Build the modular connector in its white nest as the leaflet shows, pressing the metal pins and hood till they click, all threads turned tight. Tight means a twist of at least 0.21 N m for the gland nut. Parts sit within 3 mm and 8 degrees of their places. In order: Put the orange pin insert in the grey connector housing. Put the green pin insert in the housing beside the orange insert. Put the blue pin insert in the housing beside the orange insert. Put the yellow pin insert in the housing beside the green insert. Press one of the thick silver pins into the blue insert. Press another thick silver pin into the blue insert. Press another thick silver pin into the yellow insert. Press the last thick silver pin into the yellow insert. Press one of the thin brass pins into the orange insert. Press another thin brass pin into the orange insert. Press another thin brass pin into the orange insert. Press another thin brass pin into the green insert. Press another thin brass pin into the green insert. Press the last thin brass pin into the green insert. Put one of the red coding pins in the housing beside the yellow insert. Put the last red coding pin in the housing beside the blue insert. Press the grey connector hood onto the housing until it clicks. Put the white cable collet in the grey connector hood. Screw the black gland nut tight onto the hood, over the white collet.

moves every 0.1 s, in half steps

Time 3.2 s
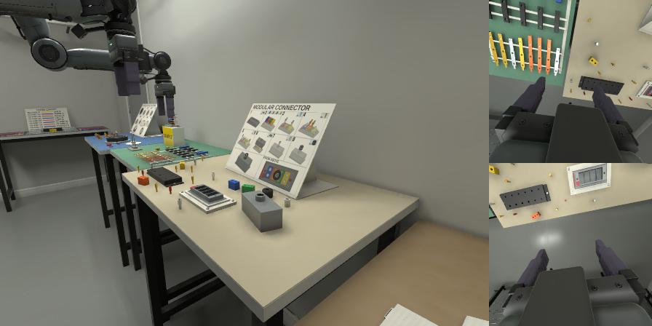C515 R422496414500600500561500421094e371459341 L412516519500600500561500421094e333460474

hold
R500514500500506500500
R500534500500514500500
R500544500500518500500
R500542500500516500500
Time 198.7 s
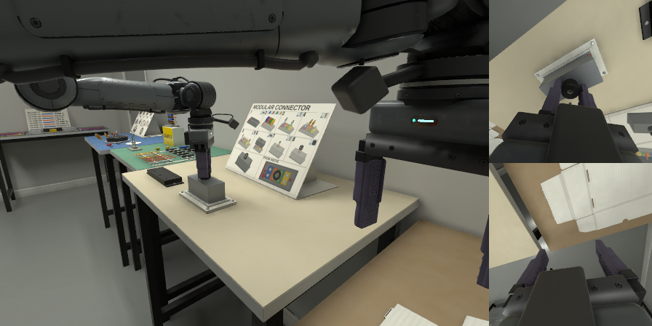C515 R537535300500600500550500413094e448489281 L467552416500600500505500600042e397492379

L500500500500502500500
hold
hold
L500500500500484500500
L500500500500466500500
L498500501500452500500
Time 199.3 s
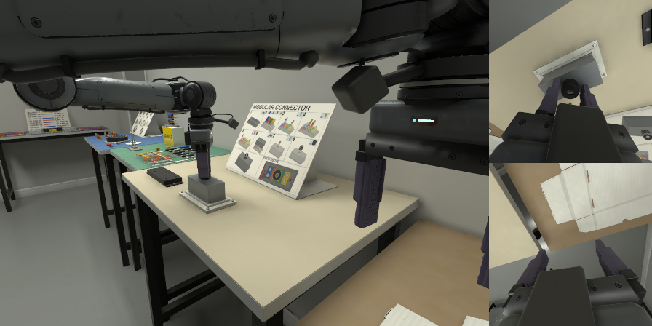C515 R537535300500600500550500413094e448489281 L467552416500600500493500600042e396492379

L498500501500440500500
L500500500500420500500
L500500500499402498500
L500500500499396498500
L500500500500396500500
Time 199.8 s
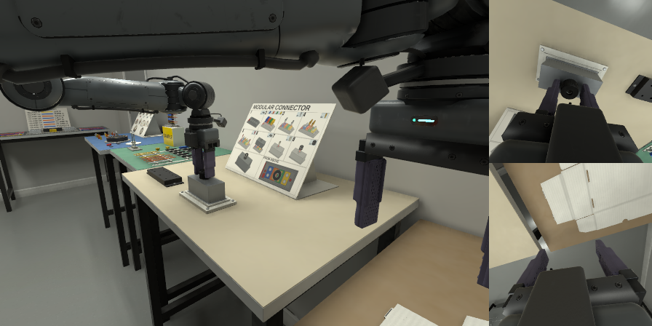C515 R537535300500600500550500413094e448489281 L467552416501600500423500564042e391492378

L502500499500396500500
L500500500500394500500
L498500501500396500500
L500500500500396500500
L500500500500396500500
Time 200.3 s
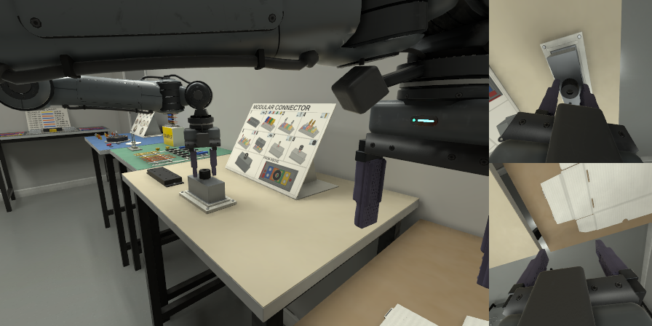C515 R537535300500600500550500413094e448489281 L467552416500600500405500469042e386492378

L500500500500396500500
L500500500500396500500
L500500500500396500500
L500500500500394500500
L500500500500396500500
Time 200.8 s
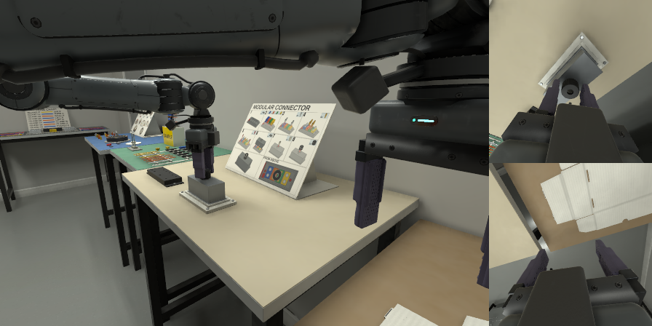C515 R537535300500600500550500413094e448489281 L467552416500600500476500403042e384491380

L500500500500396500500
L500500500500396500500
L500500500500396500500
L500500500499396498500
L500500500499394498500
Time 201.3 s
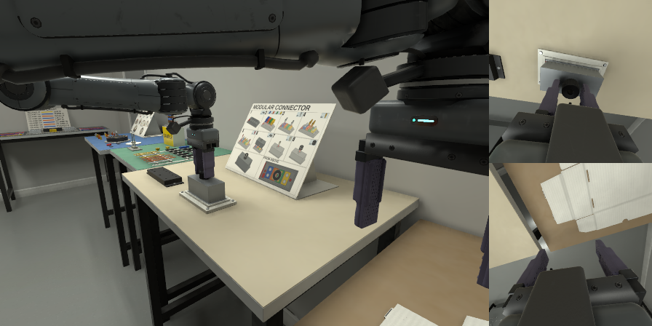C515 R537535300500600500550500413094e448489281 L467552416501600500569500428042e384492383

L500500500500394500500
L500500500498396501500e519504524
L500500500498396501500
L502500499500396500500
L501500502500396500500
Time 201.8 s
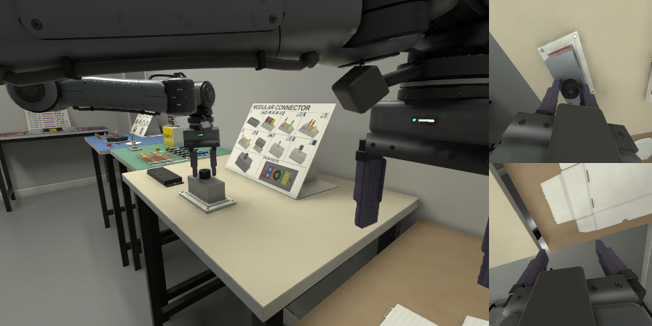C515 R537535300500600500550500413094e448489281 L467552416501600500598499520042e389492388

L498500501498396501500
L500500500498396501500e509500510
L500500500500394500500e501498502
L500500500500394500500e500498500
L500500500500396500500e500500500
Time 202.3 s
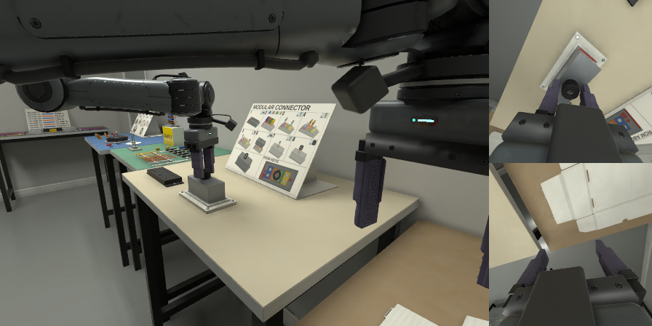C515 R537535300500600500550500413094e448489281 L467552416501600500534499594042e391492389

L500500500500398500500e500500500
L500500500500412500500e500500500
L500500500500434500500
L500500500500464500500
L502500499500488500500
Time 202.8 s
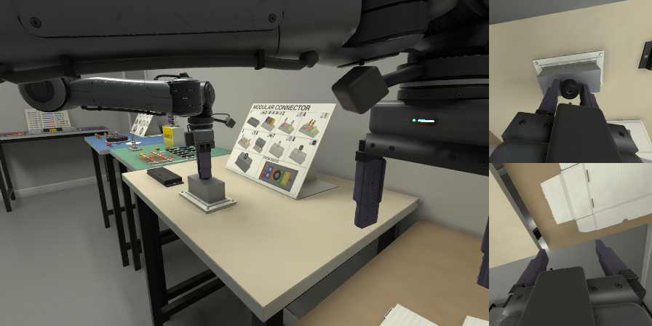C515 R537535300500600500550500413094e448489281 L467552416500600501466500594042e392492390

hold
L500500500500500500460
L498500501500500500460
L500500500500500500460
L500500500
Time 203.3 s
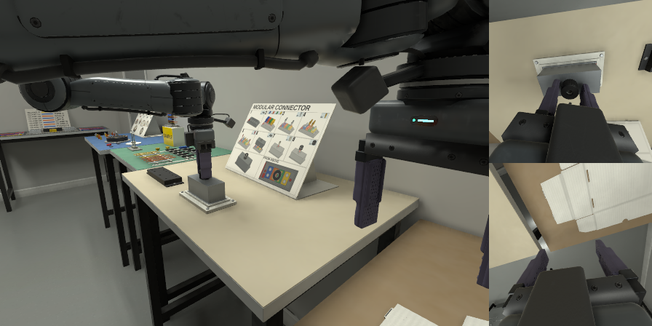C515 R537535300500600500550500413094e448489281 L467552416500600501464500593038e392492390

hold
L500500500500500500468
hold
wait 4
L500500500500526500500
L500500500500554500500
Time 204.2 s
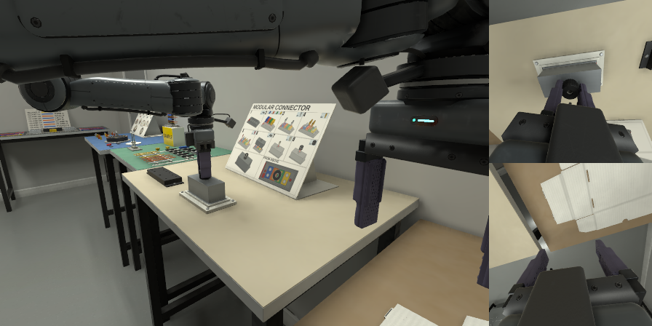C515 R537535300500600500550500413094e448489281 L467552416500600500472500596031e392492390

L500500500500578500500
L500500500500594500500
L500500500500600500500
L500500500500600500500
L500500500500600500500
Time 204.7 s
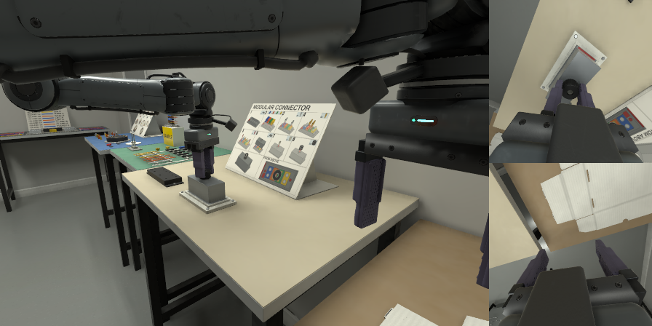C515 R537535300500600500550500413094e448489281 L467552416501600500555500583031e387492385

L500500500502600499500
L500500500502600499500
L500500500502598501500
L500500500502600501500
L500500500500600500500
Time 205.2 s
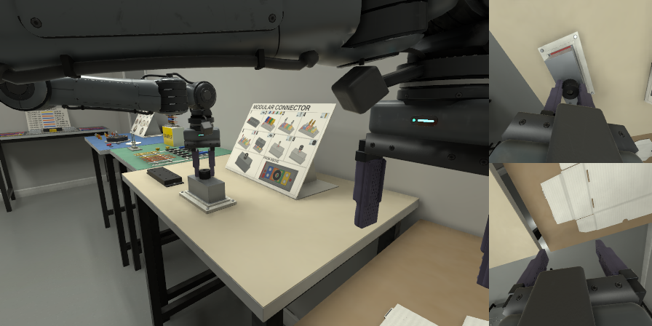C515 R537535300500600500550500413094e448489281 L467552416500600500600500502031e384492383

L500500500500600500500
L498500501502600499500
L498500501502600499500
L498500501500598500500
L498500501500600500500
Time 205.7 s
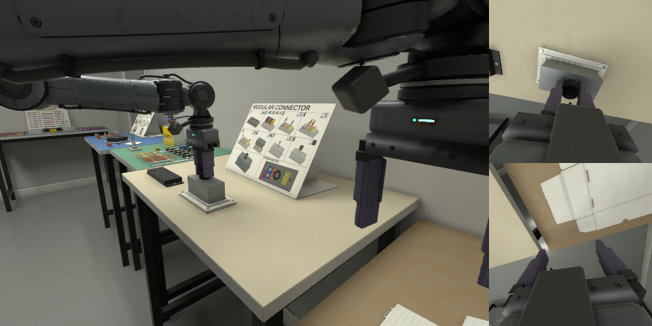C515 R537535300500600500550500413094e448489281 L467552416501600500559500419031e384491380

L500500500500600500500
L498500501500600500500
L498500501500600500500
L498500501502600499500
L498500501502600499500
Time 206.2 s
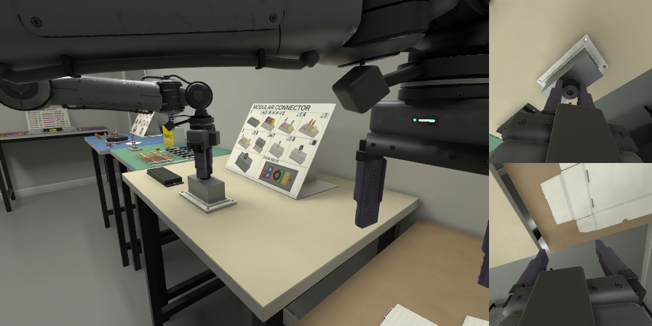C515 R537535300500600500550500413094e448489281 L467552416501600500467500406031e386492378

L498500501500598500500
L501500502500598500500e525504499
L501500502500600500500
L499500502502598499500
L498500501502582499500
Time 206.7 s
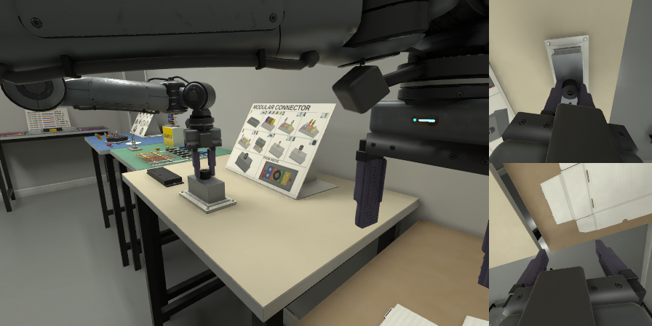C515 R537535300500600500550500413094e448489281 L467552415500600500404500472031e392492378

L501500502502566499500
L501500502500558500500
L501500502500554500500
L501500502501552498500
L500500500501550498500
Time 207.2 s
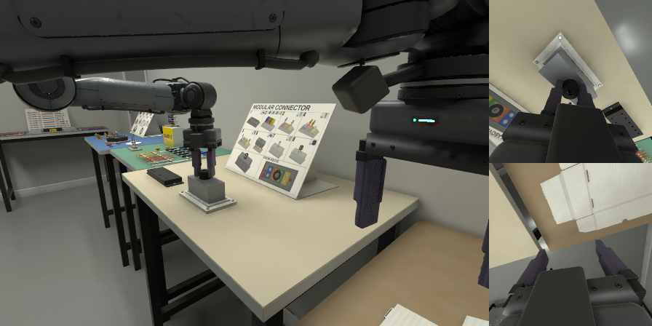C515 R537535300500600500550500413094e448489281 L467552416500600500404500529031e396492379

L501500502499550498500e494500502
L501500502500552500500
L500500500501552498500e492502502
L500500500499552498500
L500500500499552498500e494500502
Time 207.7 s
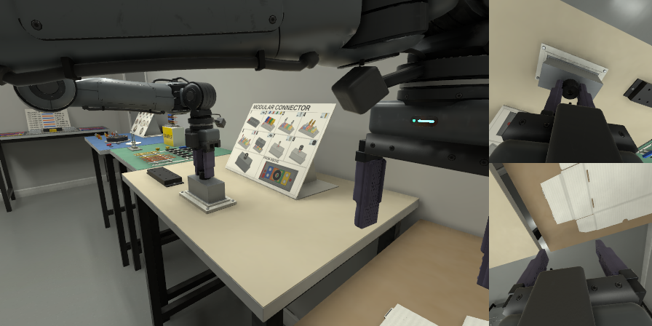C515 R536535300500600500550500413094e448489281 L467552416500600500429500571031e397493379

L500500500500550500500
L498500501500538500500
L500500500500498500500
hold
hold
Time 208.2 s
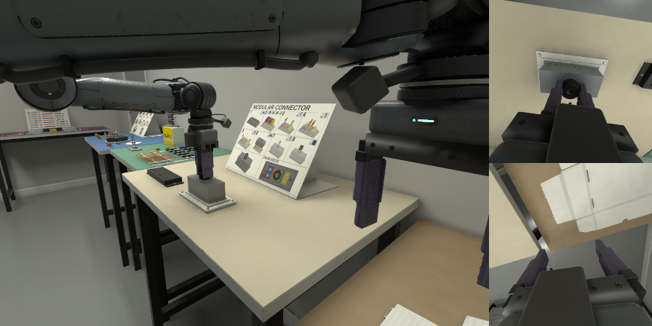C515 R537535300500600500550500413094e448489281 L467552416500600500444500583031e396492379

hold
hold
L500500500500510500500
L500500500500520500500e494500502
L500500500500518500500
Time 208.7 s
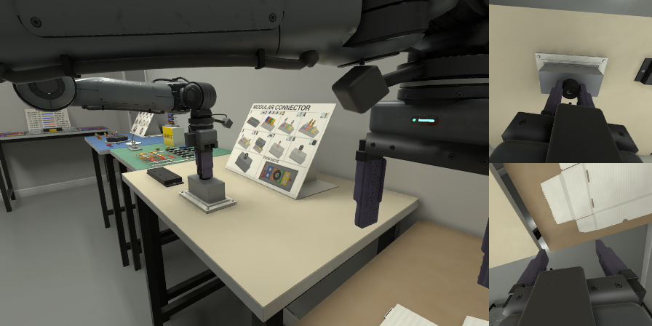C515 R537535300500600500550500413094e448489281 L467552416500600500450500587031e396492379

hold
hold
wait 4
L499500498
hold
hold
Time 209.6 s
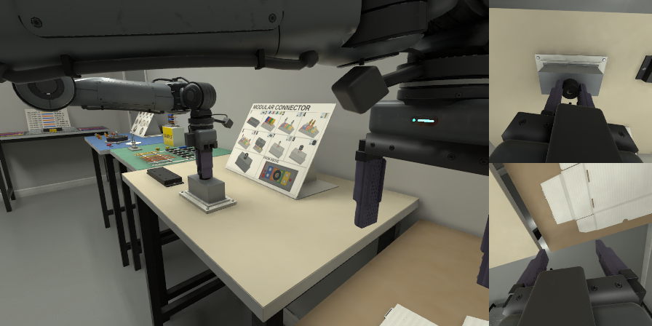C515 R537535300500600500550500413094e448489281 L467552416500600500452500588031e395492379

L499500498500502500511
hold
hold
hold
hold
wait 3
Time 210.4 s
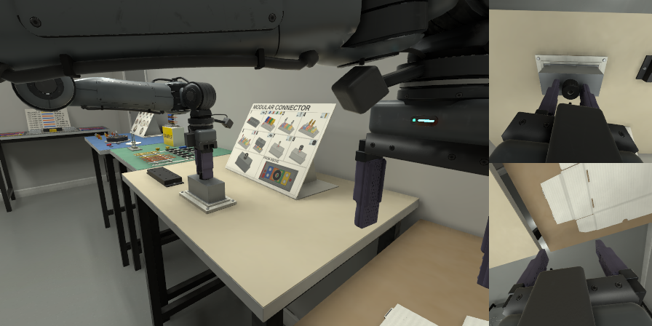C515 R537535300500600500550500413094e448489281 L467552415500600500452500588042e395492379

hold
Le487500497
Le478500496
hold
Le481498499
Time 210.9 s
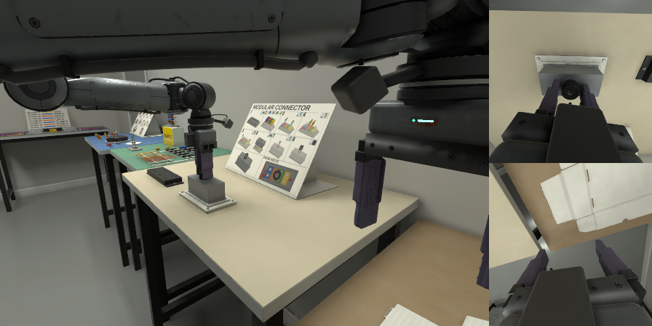C515 R537535300500600500550500413094e448489281 L467552415500600500452500588042e393492378

hold
L500486500e490498488
L502464499
L493446483
L483438467
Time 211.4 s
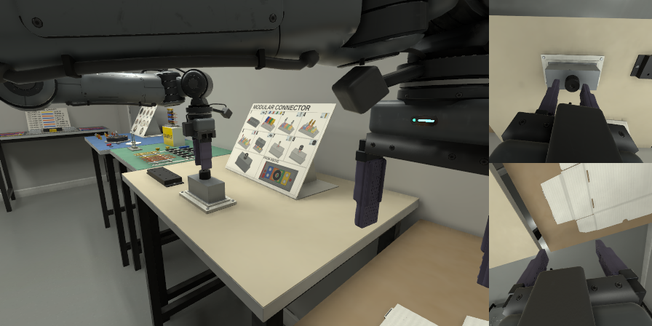C515 R537535300500600500550500413094e448489281 L467543413501600500452500588042e392491372

L475454455
L473480447
L477496455
L484500471
L494500485
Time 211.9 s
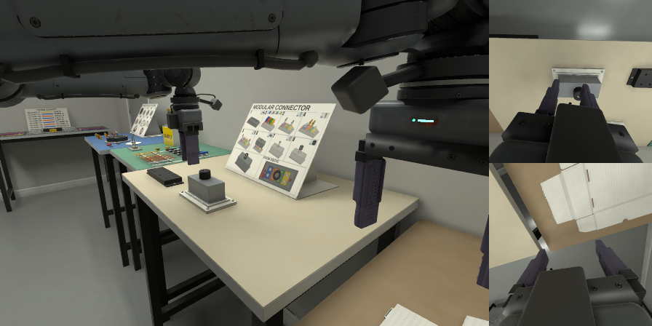C515 R537535300500600500550500413094e448489281 L461539402501600500452500588042e384489364

hold
hold
hold
hold
hold
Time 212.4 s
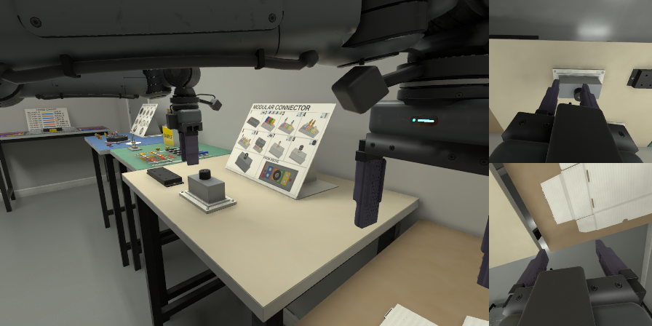C515 R537535300500600500550500413094e448489281 L461539402500600500452500588042e384489363

hold
hold
hold
hold
hold
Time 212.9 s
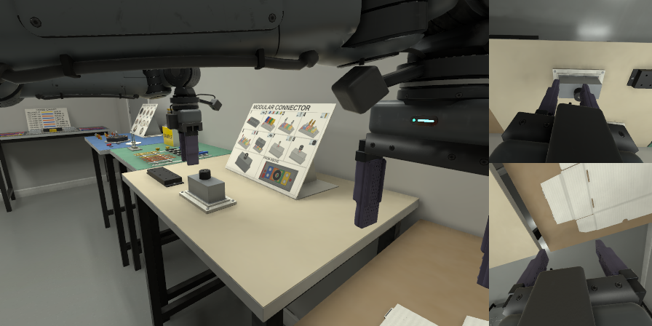C515 R537535300500600500550500413094e448489281 L461539402500600500452500588042e384489363

done
